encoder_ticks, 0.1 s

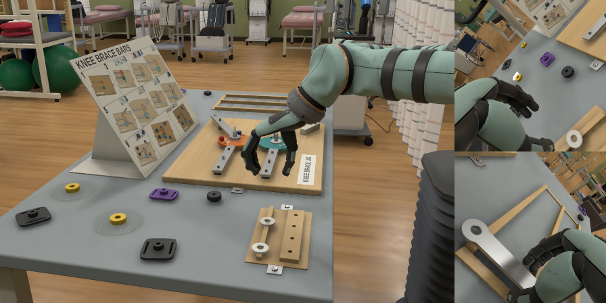R joints 23 80 1 116 85 -79 57, 530 -391 19, 0 0 -100, 100 0 0, 34, tips 13 16 105, 18 62 105, 4 62 106. L joints 92 104 -71 110 103 -64 52, 563 396 121, 0 0 -100, -100 1 0, 38, tips 13 -14 105, 21 -64 105, 6 -65 106. Torso joints 117. Base. Camera 482 1092 432, 21 -90 -37, -98 -22 -1
2306,2957,2056,3366,3010,1144,2698,34,13,16,105,18,62,105,4,62,106,3099,3234,1243,3294,3216,1320,2636,38,13,-14,105,21,-64,105,6,-65,106,117,0,0,2048

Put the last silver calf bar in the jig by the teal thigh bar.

2306,2957,2055,3366,3010,1144,2698,33,13,18,105,18,61,105,4,60,106,3098,3234,1242,3294,3215,1321,2636,38,13,-14,105,20,-64,105,6,-65,106,117,0,0,2048
